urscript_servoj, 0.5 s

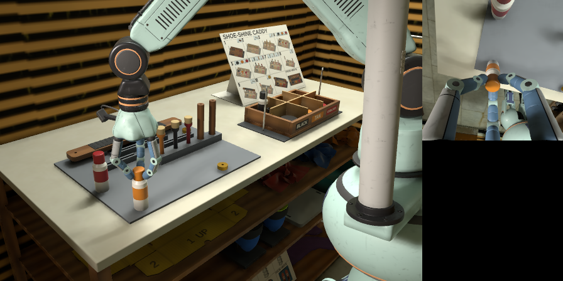R joints -45 34 98 -8 44 153, 350 370 103, -1 0 -100, -22 -98 0, 21, tips 0 -19 147, 17 10 146, -15 10 147. Torso joints 271. Base. Camera -281 782 527, 64 -64 -43, -70 -71 2
servoj([-0.7864, 0.5864, 1.7054, -0.1395, 0.7614, 2.6734])
rq_move(217)
set_thumb([0.000, -0.019, 0.147])
set_index([0.017, 0.010, 0.146])
set_middle([-0.015, 0.010, 0.147])
set_torso([0.271])
set_base([0.000, 0.000, 0.0000])

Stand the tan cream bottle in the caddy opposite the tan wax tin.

servoj([-0.7684, 0.5375, 1.7284, -0.1335, 0.7850, 2.6489])
rq_move(243)
set_thumb([0.000, -0.011, 0.144])
set_index([0.008, 0.005, 0.142])
set_middle([-0.005, 0.003, 0.142])
set_base([0.000, 0.000, 0.0005])
